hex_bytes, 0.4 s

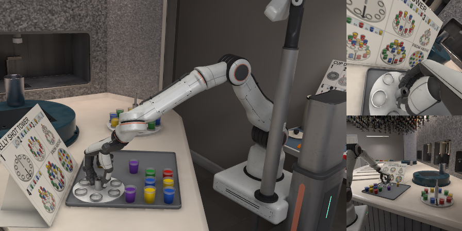R -231 678 1175, 0 100 0, -84 0 55, 24, tips 21 42 177, 33 87 178, 9 88 178, -14 57 93, -30 55 84. Camera 719, 2 33 94, 100 -6 0

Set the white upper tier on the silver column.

7F0805748800800800F3180E88D7C97EF7AE7E47F77B77DC8017FE7B981280D7AD
